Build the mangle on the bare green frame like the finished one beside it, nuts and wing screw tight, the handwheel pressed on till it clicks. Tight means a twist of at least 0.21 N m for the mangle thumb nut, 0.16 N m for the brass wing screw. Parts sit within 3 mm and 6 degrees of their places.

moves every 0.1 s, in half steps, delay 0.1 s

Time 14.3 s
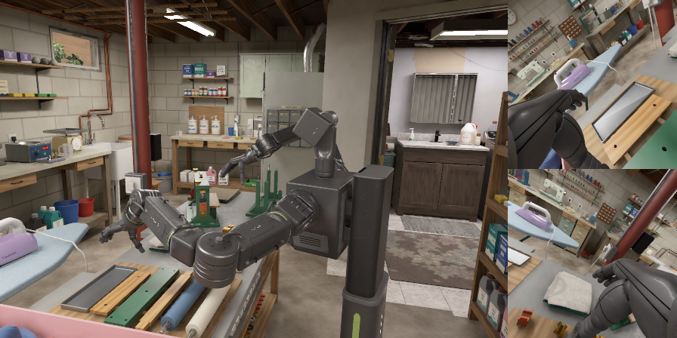C512 R479586604472595487412480544081t513490603i518589604m503590605r489590602l476588586e575540642 L402616498495599514591510459081t513525594i518396595m503395596r489395593l476401576e477592430

R561510658480484518500 L417604580492486495500
R556506653480482516500 L415602583489486495500
R549504644480482514500 L415600583487486495500
R541500623483482510500 L419594582485486494500
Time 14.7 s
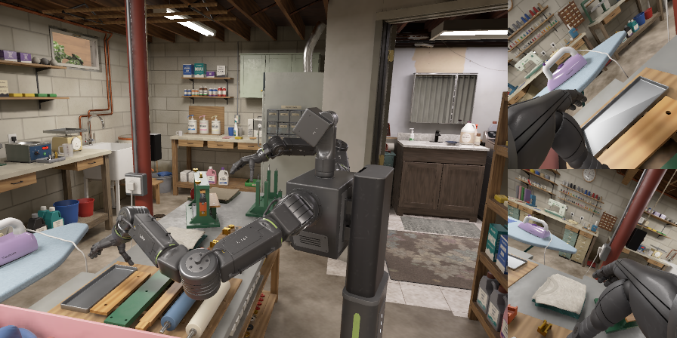C512 R488588628464589474411475538081t513490603i518589604m503590605r489590602l476588586e597565652 L389633510497599511594507466081t513525594i518396595m503395596r489395593l476400576e466609448

R532498598487486509500 L425588576484486496500
R521496563491490505500 L439574564486488498500
L452560549488490499500
L470538531
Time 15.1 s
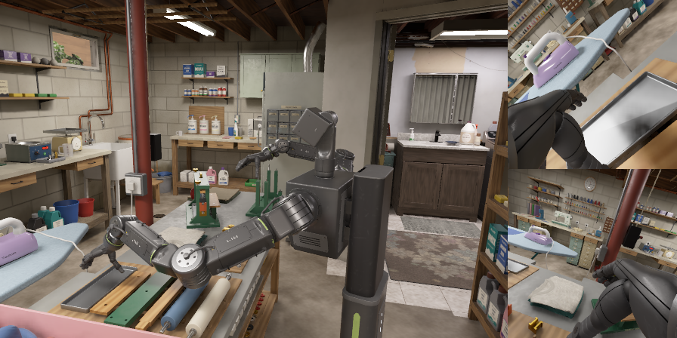C512 R493588646463585463409474532081t513490603i518589604m503590605r489590602l476588586e604574651 L376647523500600503596501472081t513525594i518396595m503395596r489395593l476400576e458614470

hold
L496510504
hold
hold
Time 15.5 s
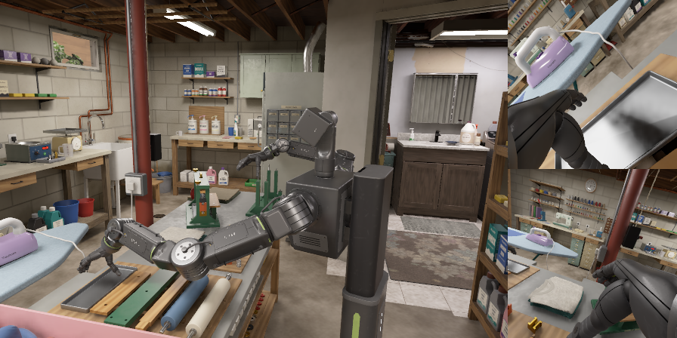C512 R494587647463584462409474532081t513490603i518589604m503590605r489590602l476588586e604575651 L372652527500600500597500474081t513525594i518396595m503395596r489395593l476400576e456614478

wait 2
R502500498
L502498496
R502500496 L504498496
hold
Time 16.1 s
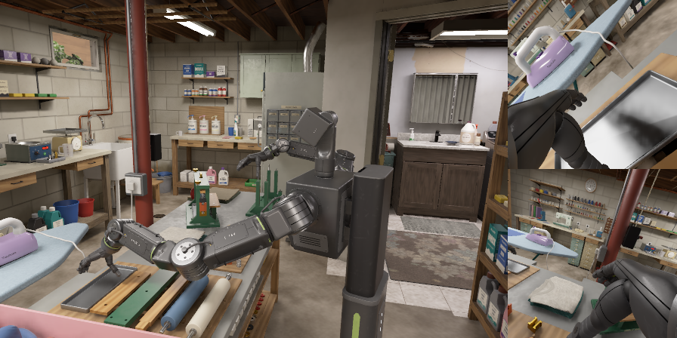C512 R494588647463584462409474532081t513490603i518589604m503590605r489590602l476588586e604575651 L372652527500600500597500475081t513525594i518396595m503395596r489395593l476400575e456614478

hold
R502498498
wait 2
L492516501
L483534504
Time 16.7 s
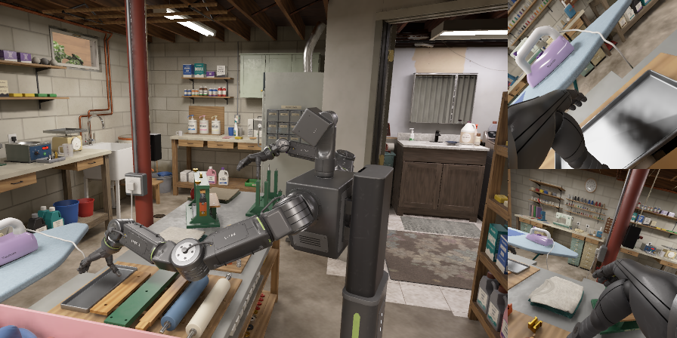C512 R494588647463584462409474532081t513490603i518589604m503590605r489590602l476588586e604575651 L372652527500600500597500475081t513525594i518396595m503395596r489395593l476400575e457614478

L483544506
L489544505
L496538502
L500534498
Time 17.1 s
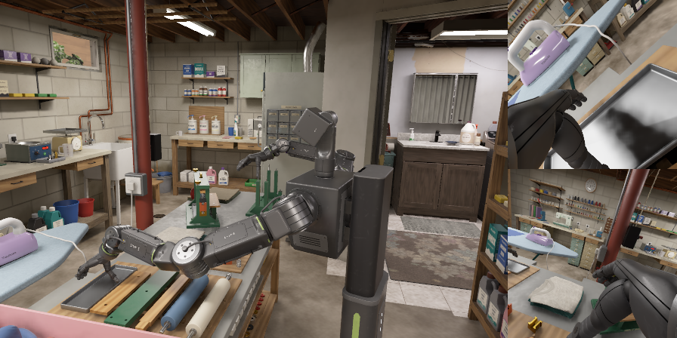C512 R494588647463584462409474532081t513490603i518589604m503590605r489590602l476588586e604575651 L369659528500600500597500475081t513525594i518396595m503395596r489395593l476400575e456615482

L500526498
L498518500
L498512500
L498512500t500499501
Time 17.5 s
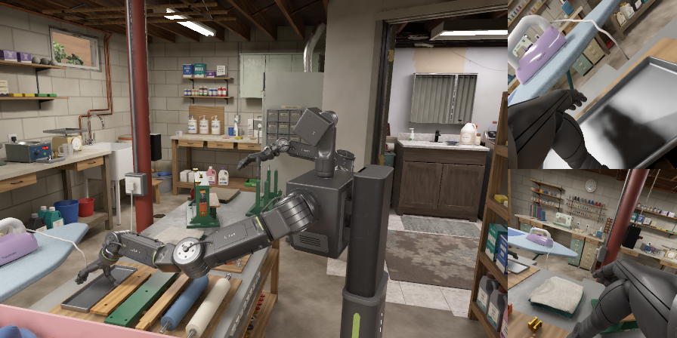C512 R494587647463584462409474532081t513490603i518589604m503590605r489590602l476588586e604575651 L369663528500600500597500475081t512527593i518396595m503395596r489395593l476400575e457616484

hold
hold
Lt501497502
hold
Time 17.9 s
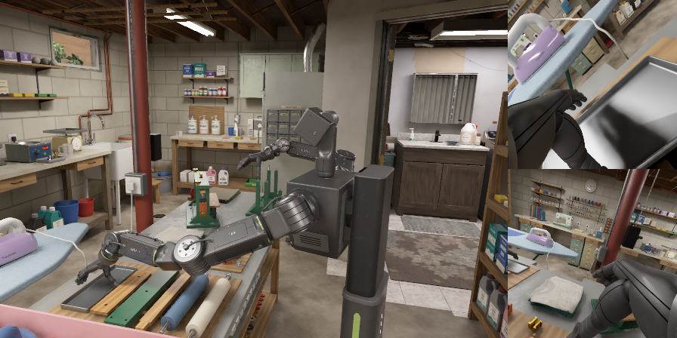C512 R494588647462584462409474532081t513490603i518589604m503590605r489590602l476588586e604575651 L369663528501600500597499475081t512527593i518396595m503395596r489395593l476400575e456615486

hold
L500508498t501496503
L500500498t501495503
L500488498
L500470498t501495503
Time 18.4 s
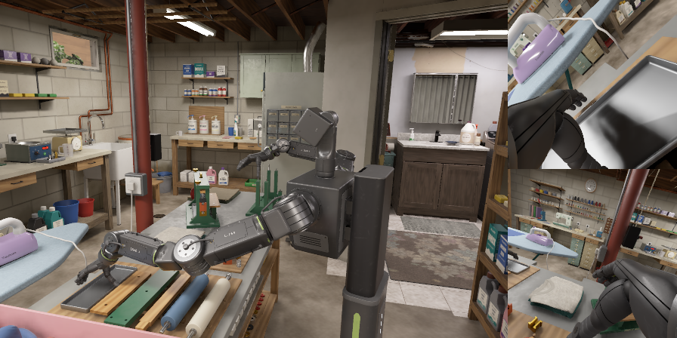C512 R494588647463584462409474532081t513490603i518589604m503590605r489590602l476588586e604575651 L369663528502600499597498475081t512527593i518396595m503395596r489395593l476400575e456615486

L500450498
L502440498t500500501
L502442498t500502499
L502456498
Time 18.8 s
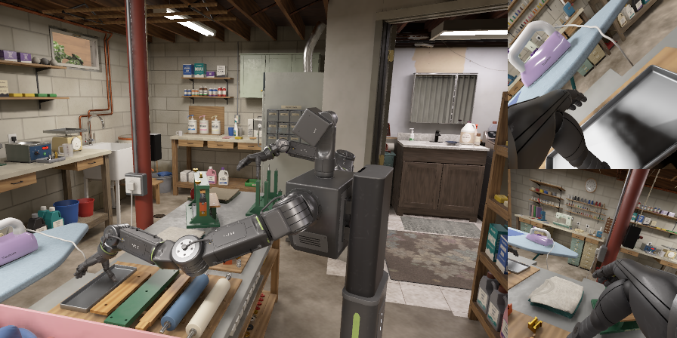C512 R494588647463584462409474532081t513490603i518589604m503590605r489590602l476588586e604575651 L368656528500600500597500475081t513523596i518396595m503395596r489395593l476400575e456614484

Lt500502499
hold
L502494498
hold
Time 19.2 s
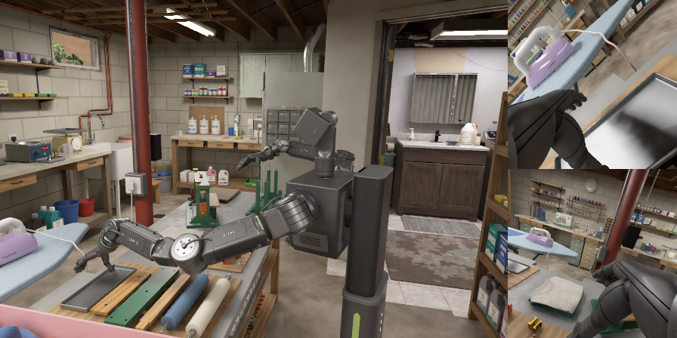C512 R494588647463584462409474532081t513490603i518589604m503590605r489590602l476588586e604575651 L368652528500600500597500475081t513525595i518396595m503395596r489395593l476400575e455613483

hold
hold
hold
L510500497t500495503i500505503m500505503r500505504l501505505
L519500494
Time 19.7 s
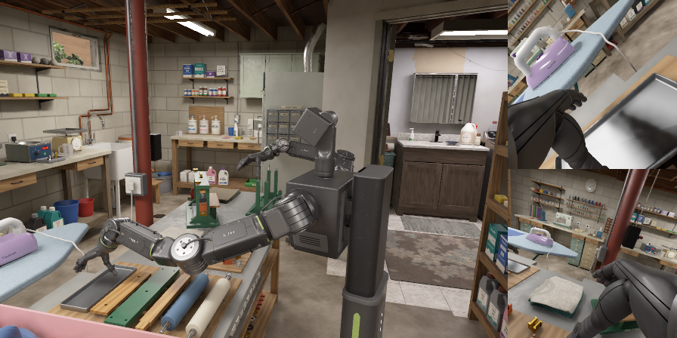C512 R494588647463584462409474532081t513490603i518589604m503590605r489590602l476588586e604575651 L368652528500600500597500475081t513525595i518396595m503395596r489395593l476400576e455613483

Li500504503m500505504r500505504
Li500503503m500503503r500503502
L506500499t500499501i500502502
Lt500498501
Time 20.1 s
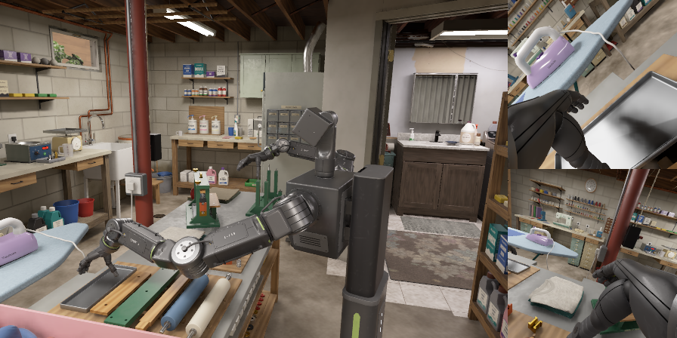C512 R494587647463584462409474532081t513490603i518589604m503590605r489590602l476588586e604575651 L370652527500600500597500475081t513520598i518401599m503401600r489401597l477405580e456614480

Lt500495502i500505502m500503501
Lt500501500i500501500m500501500
L500508498t498507496i500493495m500493495r500494496l499496496
L494526499t498508495i500491494r500494495
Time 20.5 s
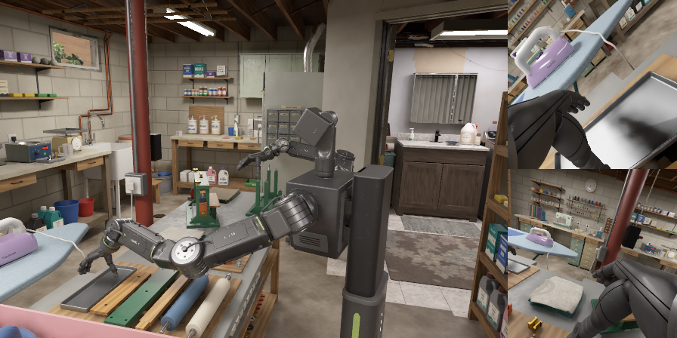C512 R494588647463584462409474532081t513490603i518589604m503590605r489590602l476588586e604575651 L371652528500600500597500475081t513519599i518404600m503403601r489401597l477405580e456614480

L492540501r500495496
L494544503t501502498l500497497
L498542502l500497497
L500536500l499497497
